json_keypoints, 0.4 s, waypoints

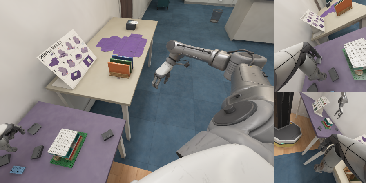R 541 -498 164, 0 0 -100, 0 100 0, 57, tips 13 14 134, 25 87 136, 7 88 135, -11 43 71. L 601 295 182, -1 0 -100, -92 40 1, 39, tips 13 -14 134, 17 -91 137, 7 -47 79, -11 -43 70. Base. Camera 121 -43 779, 55 -36 -75, -54 -84 0
{"right": {"points": [540.6, -498.4, 283.8, 540.6, -536.5, 163.7, 540.6, -459.3, 164.0], "thumb": [12.6, 14.1, 133.9], "index": [25.4, 87.5, 135.5], "middle": [6.5, 87.5, 135.1], "ring": [-10.6, 43.2, 71.2]}, "left": {"points": [602.1, 295.2, 301.5, 574.2, 306.8, 181.7, 628.1, 283.4, 181.3], "thumb": [12.6, -14.2, 134.2], "index": [16.8, -91.4, 136.5], "middle": [6.8, -46.8, 78.6], "ring": [-10.6, -43.5, 69.7]}, "base": [0.0, 0.0, 0.000]}

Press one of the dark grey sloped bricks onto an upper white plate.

{"right": {"points": [540.6, -498.4, 283.6, 540.6, -536.5, 163.5, 540.6, -459.5, 163.8], "thumb": [12.5, 14.4, 133.9], "ring": [-10.6, 43.4, 70.9]}, "left": {"points": [608.3, 302.2, 171.6, 576.3, 315.4, 51.5, 641.1, 288.9, 51.7], "thumb": [10.6, -5.2, 134.2], "index": [15.8, -96.4, 135.5], "middle": [6.8, -46.8, 80.6], "ring": [-10.6, -43.5, 71.7]}, "base": [-0.1, 0.0, 0.000]}
